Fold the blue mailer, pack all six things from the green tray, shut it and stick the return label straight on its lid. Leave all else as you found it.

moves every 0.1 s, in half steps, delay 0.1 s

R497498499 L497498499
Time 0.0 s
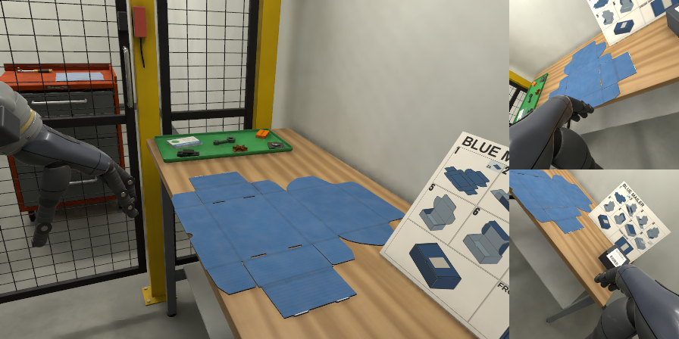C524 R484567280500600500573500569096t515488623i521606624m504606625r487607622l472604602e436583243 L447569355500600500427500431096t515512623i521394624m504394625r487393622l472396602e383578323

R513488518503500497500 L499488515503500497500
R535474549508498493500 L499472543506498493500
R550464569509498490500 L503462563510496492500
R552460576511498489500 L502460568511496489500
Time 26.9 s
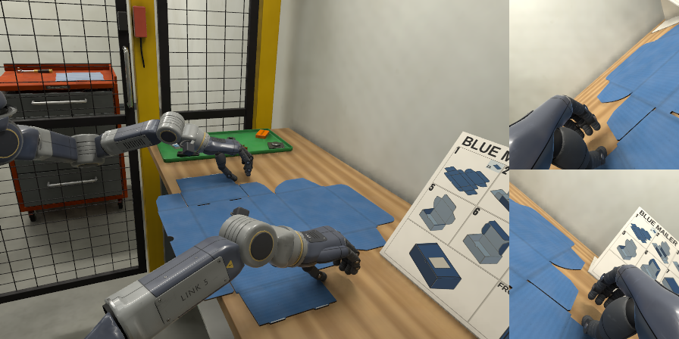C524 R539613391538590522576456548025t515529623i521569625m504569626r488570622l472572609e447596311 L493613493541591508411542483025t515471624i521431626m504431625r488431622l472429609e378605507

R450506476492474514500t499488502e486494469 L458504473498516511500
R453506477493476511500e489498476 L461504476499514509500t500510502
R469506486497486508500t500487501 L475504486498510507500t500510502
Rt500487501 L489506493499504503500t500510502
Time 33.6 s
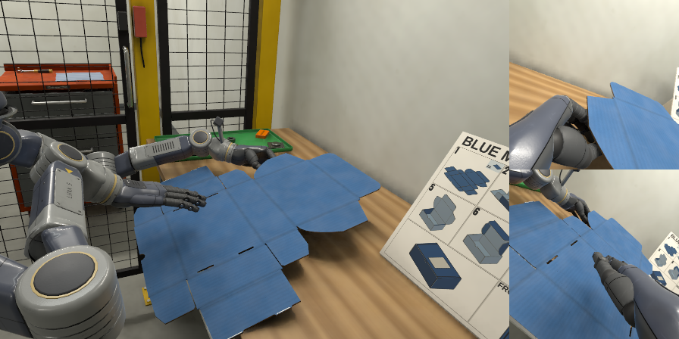C524 R454610416523596514582473550030t556603575i527643597m504653602r483644598l461621586e455575325 L518606483557537426418517445003t515462624i522444625m504444625r488443622l472441609e393616493

R503564503503502497500i500499500e498536501 Li499500500
R503548501i500499500e497528499 L499492496500508500500
R502540499i500503496e497526497 L499480492500524500500
R502538499t501500500e497522497 L494462483502530499500
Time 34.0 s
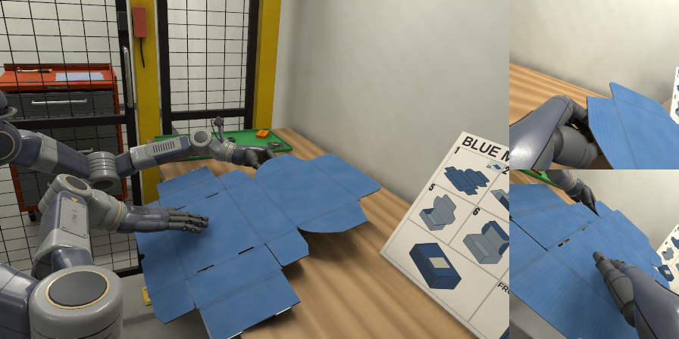C524 R455624417526595515582470549027t556604574i526639603m504653602r483645597l461623585e454582325 L518605482555537425417517447003t515462624i521444625m504444625r488443622l472441609e394615493

R502540499500500500500i501504494e497518499 L484448476504522499500
R501538497498500501500i501502497m501498502 L475440469505512502500
Ri502500499 L467436463508504503500
R502522499t499500500i502497503 L458438458508500505500e472480532
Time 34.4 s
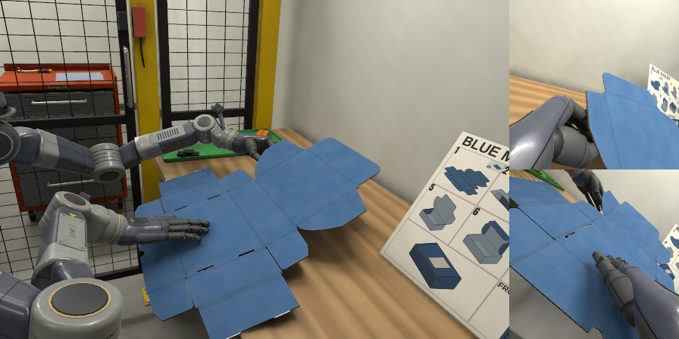C524 R456630418530594518580465548033t557604574i526645595m504659595r483648593l461623585e454586325 L514595478542539418409518462002t514461624i521444625m504444625r488443622l472441609e398609495

Ri502496503r499497504 L449444455508498505500t502503501
Ri502496503m501493509r499496505 L442452449510498505500
Ri502496503m502492510 L439464442510500505500t503506502i501500500
Ri503495503m502491511r500495507 L438478438510500505500t504508503
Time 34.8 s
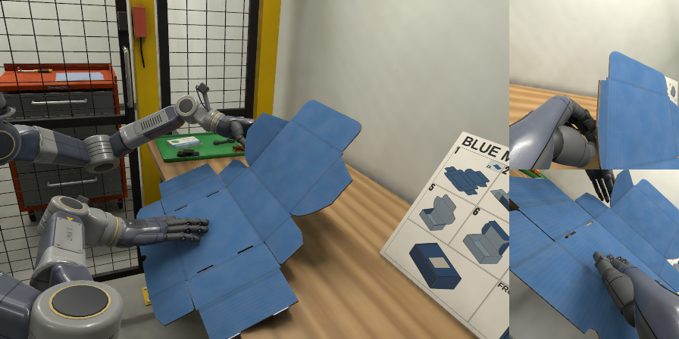C524 R456630418532593519580462547034t556604574i525646594m503659594r482649592l461623585e454587325 L503583470542546422409518462000t513457623i521444625m504444625r488443622l472441609e391605501

Ri503496503m502490512r500495507 L435492435512498504500t505509503e465494520
Ri503497501m503490512r501493508 L435508437513498506500t506510503e466496517
Ri503497502m503489513r501492509 L439524440511500507500t506509502e469506509
Ri502498501m503489512 L444542448511498507500e471518502
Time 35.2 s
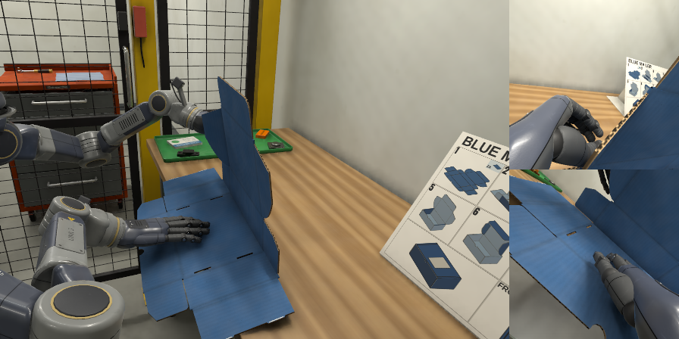C524 R456630418532593518580463547032t556604574i527645594m503657597r482648594l461623585e454587325 L490581458542554427409518462003t515462625i522444625m504444625r488443622l472441609e383604506

Ri501498502m502489512 L452554458513498506500e470524501
Rm502489512r500494507 L459562466517498506500t499502500
Rr500493507 L464568473522496509500t498500500
Ri500499503m502488513 L471564479528494513500t497499500
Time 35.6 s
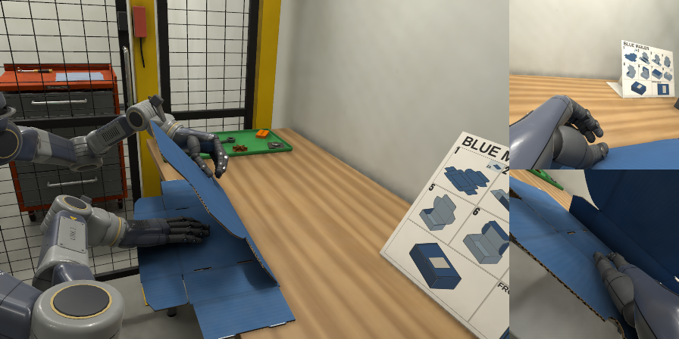C524 R456631418531594518581465547031t556604574i528644594m504655600r482646596l461623585e454587325 L479593449540563434409518462008t519467625i522444625m504444625r488443622l472441609e377609506

Rm502488513 L479556484532494516500
Ri499499503m503487513 L488548490526496513500t495502501l500501500
Ri499500501m503489512 L493536494514498510500t493503501r499504499
Ri499498502m503489511r500494507 Lt492506501r499506499l498503499
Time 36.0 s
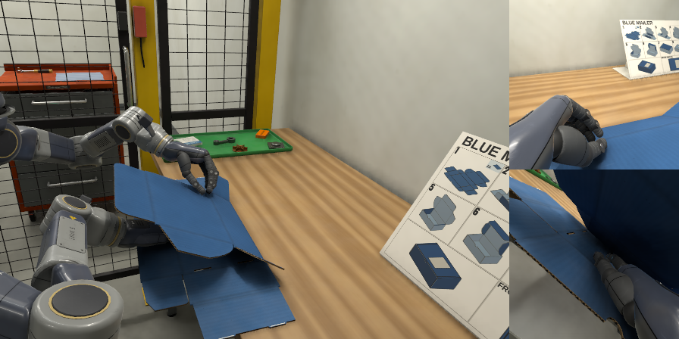C524 R456630418531593518580464548030t556604574i528644596m504654601r482645597l461623585e454586325 L474602446539577450410521462001t521460624i522444625m504444625r488439622l474439610e378607506

Lt491508502r499508498l498505499
R497516499495500510500i499497503m502488512 Lt490509502i499500500r500509498
Ri498497503m502489511 Lt489510502r500510498l497505499
Ri498499502m502488511r500494506 L498530501t488511502r500511498l497506499
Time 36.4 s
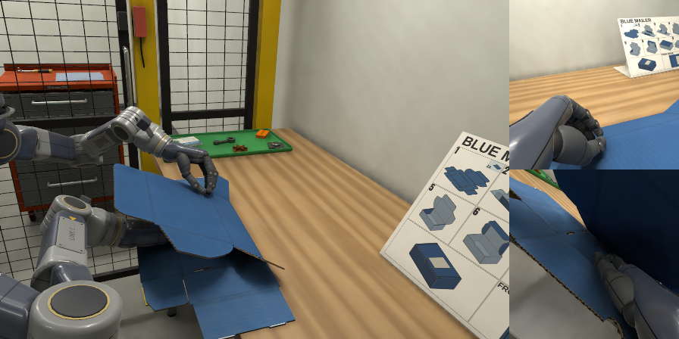C524 R457630418531593518580464548030t556604574i528644596m505654601r483645598l461623585e454587325 L474602446539579452410522463000t520458623i521444625m504444625r488438622l474439609e379606506

Lt487512502r499511497
Ri498498503m502487512 Lt487512502r499512497
Lt486513501
Lt486513501r500512496l498505499
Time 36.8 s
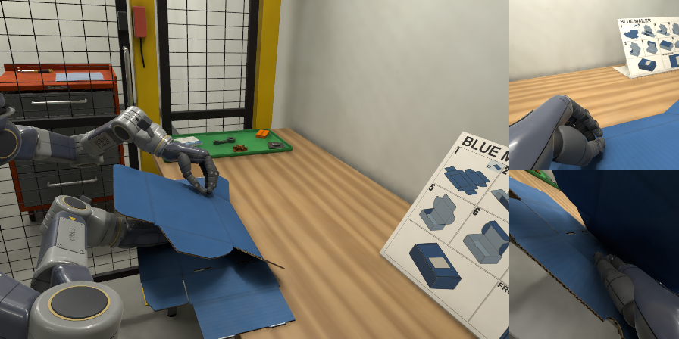C524 R457630418531593518580464548030t556604574i527644596m505654601r483645598l461623585e454587325 L475602446539579452410522463000t518459624i521444625m504444625r488440623l473441609e379606507

Lt486514501r501512496l497503499
Lt487515502r501513496l500498500
Ri499497503 Lt487515502r501514495l501497501
Lt486516502
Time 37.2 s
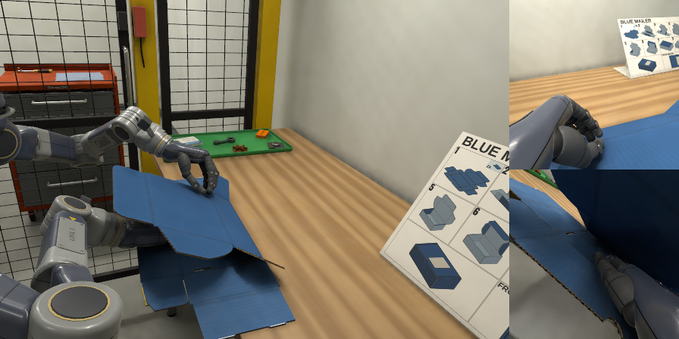C524 R457630418531593518580464548030t556604574i527644596m505654601r483645598l461623585e454587325 L475602446539579452410522463000t516459623i521444625m504444625r488440623l471444608e379606506

Rm502487513 Lt486517502r501515495l501499500
Rr499495505 Lr501515494l500499500
Rm501487513 Lt486518502r501516494
hold
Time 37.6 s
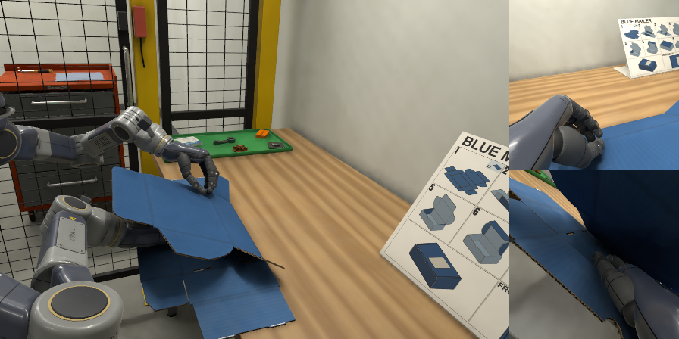C524 R457630418531593518580464548030t556604574i527643597m505654602r483644598l461623585e454587325 L475602446539579452410522463001t516460623i521444625m504444625r488441623l473442609e379606506

Lt485519502r501516493
hold
Lt485519502r501517493
Ll500499500
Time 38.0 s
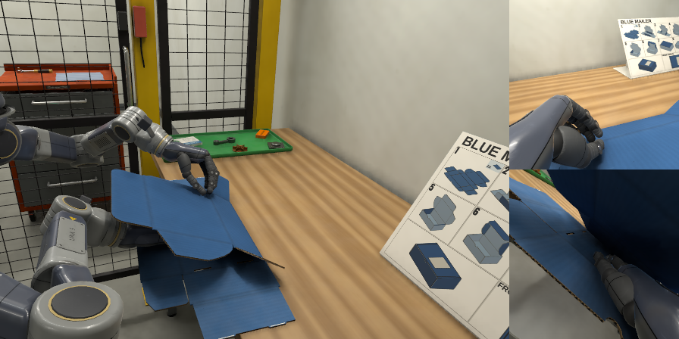C524 R457630418531593518580464548030t556604574i527643597m504654602r482644598l461623585e454587325 L475602446539579452410522463002t515460624i521444625m504444625r487441623l473442609e379606506

Lt486519502r502517492
Rr499496505 Lr503517492
Ri499498503
Lt488519501r504518492
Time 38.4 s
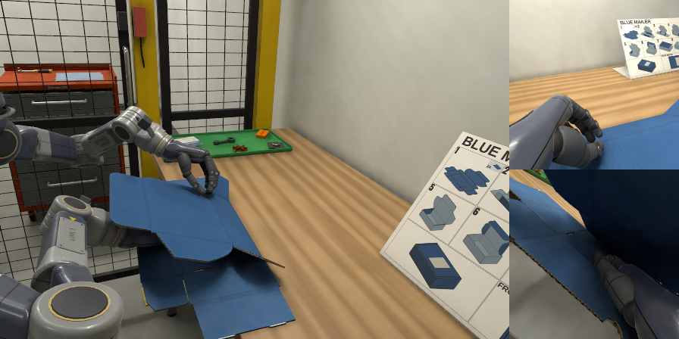C524 R457630418531593518580464548030t556604574i527643597m504654602r482645598l461623585e454587325 L475601445539578452410522463002t514461624i521444625m504444625r486442622l473441609e379606506

Rr499496504 L498522505490500508500r504518491e489508500
Rm501486513r499495505 L506498511475504501500t488519501e484516497
Rr499495504 L515472516466506496500e487520494
Rr500496504 L521454522469504492500t498501500i500502499m500501499r499498501e494514496
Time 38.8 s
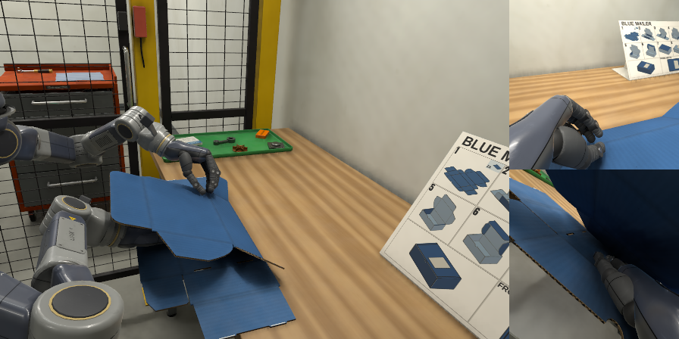C524 R456630418531593518580464548030t556604574i526644597m504654602r482645598l461623585e454587325 L476600446538574445409520463007t513465624i521444625m504444625r489451618l473441609e377607507

L527446531475504490500t506487497i500504498m500502499r498488506e504498499
Rm502487512 L531446537482502492500t509482496i500505498m500502499r498487506
Rr500497503 L539452545490502495500t506486496m500502499
Ri500498502 L544462548495500498500t503493498i500503500
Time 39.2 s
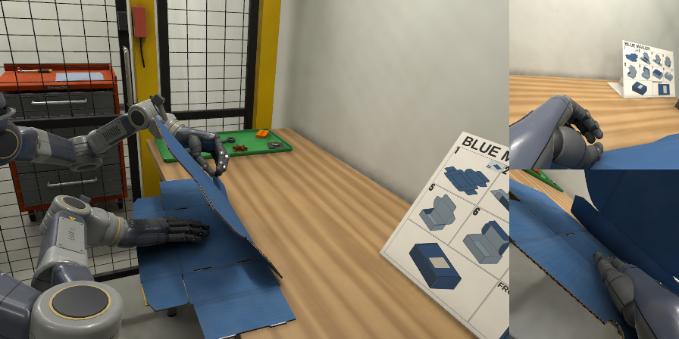C524 R456630418531593518580464548029t556604574i526643597m504653602r482644598l461623585e454587325 L481589452540560431409518462000t513460623i521447624m504445624r488447620l473441609e378607506

L549474550t502494498i500503499
L551486551500500500500t502494498i500504499m500501500
Ri501498501r500497504 L545496556503500501500t500506503i500497501m500498502r500499501e522476500
L531502565507498502500
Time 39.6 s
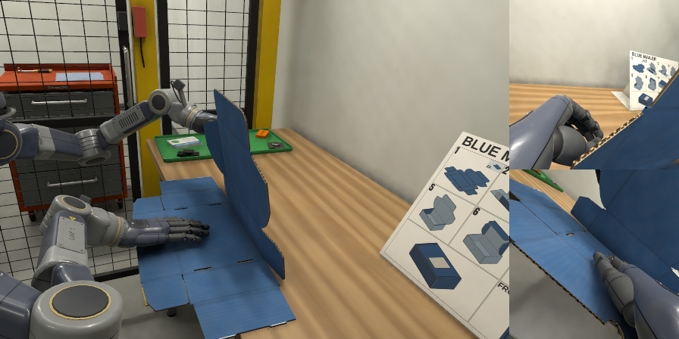C524 R456630418531593518580464548029t556604574i526643597m504653602r482644598l461623585e454587325 L492583463540559430409517463000t515457622i521447624m504446624r487445621l473441609e384602506

Rm502488512r500497503 L510506577510496503500t500505502
Ri500499502r500497503 L486506589512496504500m500499500
Ri500499501 L467502583515500505500t500502500i500498500m500498500r500499500l500499500
Ri500499502 L458500559522508507500e475474518
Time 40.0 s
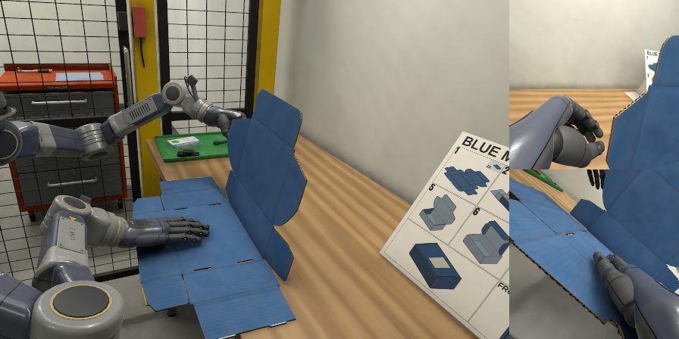C524 R456630418531593518580464548030t556604574i527643596m505654602r482644598l461623585e454587325 L495584480540564434409518462003t515462624i521444625m504444626r487444622l473441609e384599508

Ri500498502r500497503 L455496528526516507500t500503500i500497500m500497500r500497500l500498500
Ri500498503 L452496508529520508500i500498500
L451496495531520508500t500503500i500497500m500497500r500497500l500497500
L452496492531522508500
